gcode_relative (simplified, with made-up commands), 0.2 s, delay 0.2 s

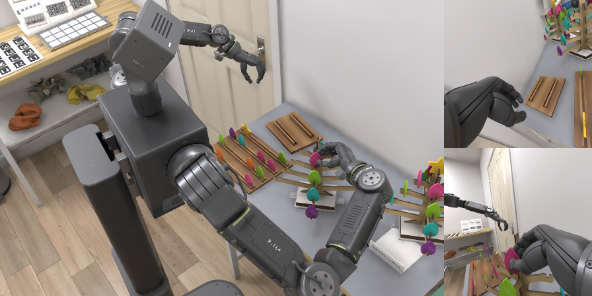R 442 -115 226, -40 74 -54, 68 63 37, 14, tips 11 28 104, 17 55 105, 4 55 105, -10 61 102, -23 63 92. L 517 358 182, -2 -21 -98, -82 57 -11, 14, tips 10 -28 104, 18 -55 105, 3 -54 105, -10 -61 102, -23 -63 92. Base. Camera -123 -820 1139, 27 68 -69, 87 -48 -13

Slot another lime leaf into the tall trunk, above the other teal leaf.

T1 G91 G1 X7.8 Y22.0 Z22.7 A-3.9 B1.3 C-3.1 S14.2
